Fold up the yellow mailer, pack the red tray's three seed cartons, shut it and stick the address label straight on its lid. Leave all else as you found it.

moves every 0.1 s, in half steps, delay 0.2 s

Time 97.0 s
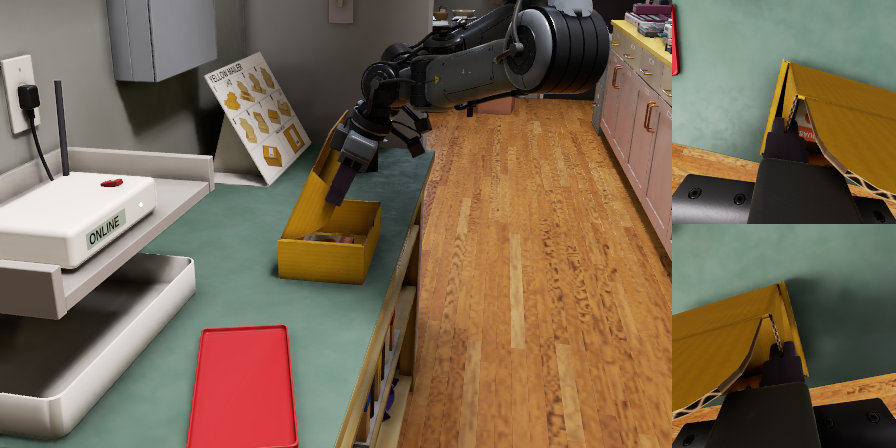C521 R511606592456589509526504596002e603530636 L501605542455589508512497599002e565531465

R516546499514496546500 L517548494506504546500
R508526500512494526500 L508528500504502526500
R504508501508494507500 L502510502
R503498503506496499500 L498502502500500500500
R513496501504498499500
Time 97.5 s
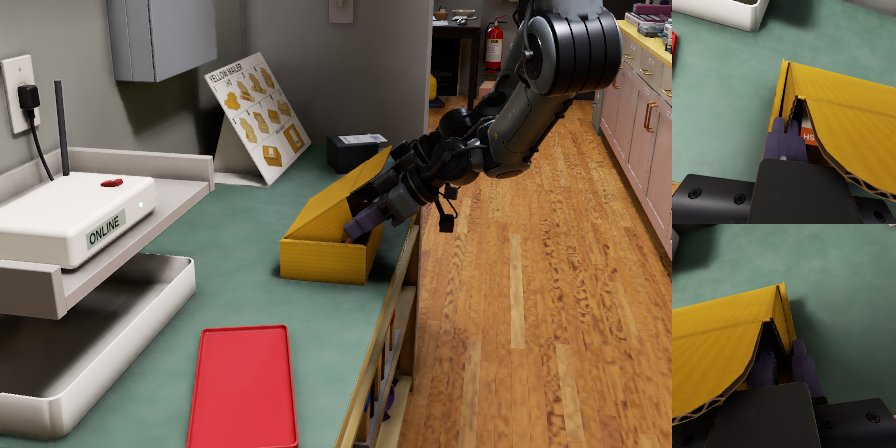C521 R517618591422561515521502598020e606531629 L507617541422560515516497599002e571532472

R538492494
R555486498
R550482542
R526482593497498497500e519464590
R477486603490490482500e487454628
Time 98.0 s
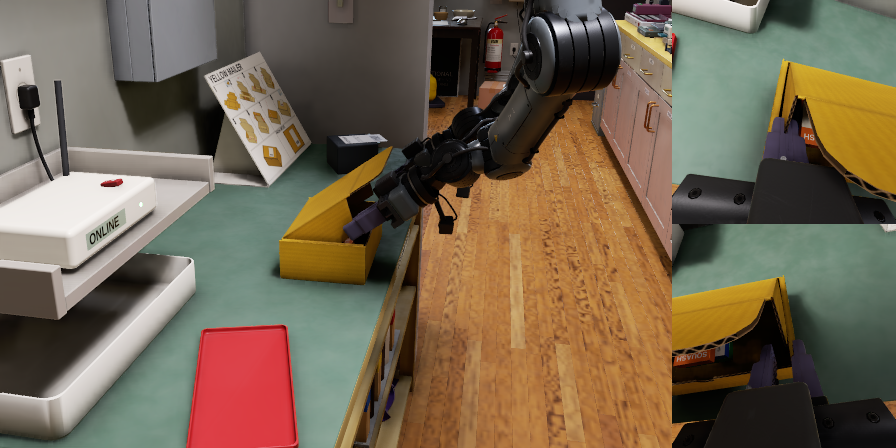C521 R524616591422560515519499598020e611529630 L507618541421560515516497599002e571532472

R432488582485480467540e452450635
R416488545484476463540e430456613
R422488517484478465540e426468575
R425490504485480467540e428480546
R425492502487480466540
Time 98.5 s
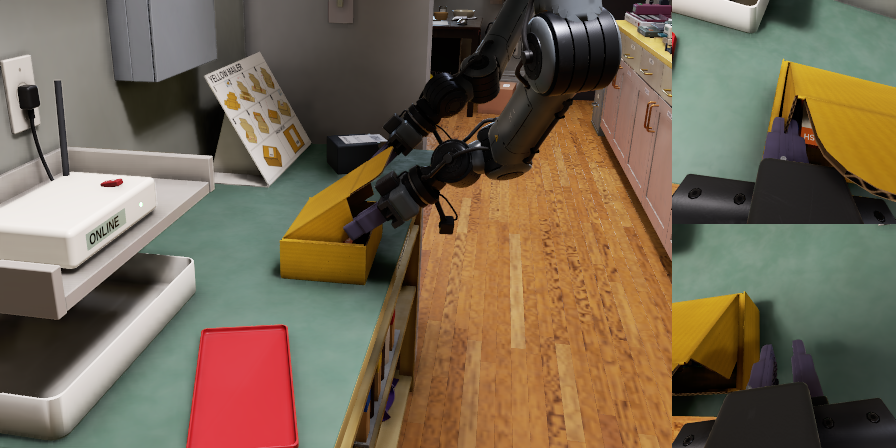C521 R516612612435576500507506600020e604518660 L507618541421560515516497599002e571532472

R423492502487480466540
R422492499484480465540
R431498474481478461527
R444508432480474455500
R458516399480472453500
